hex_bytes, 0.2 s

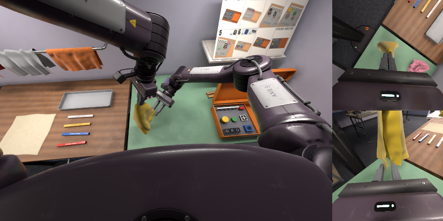R -68 564 287, -60 41 -69, -76 0 65, 21. L -108 394 251, -28 94 -19, -57 0 82, 2. Base. Head -6 62. Camera 709, 0 88 47, 100 0 0

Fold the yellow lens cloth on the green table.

800800800800800800FF5800800800800800800F64800800800800800
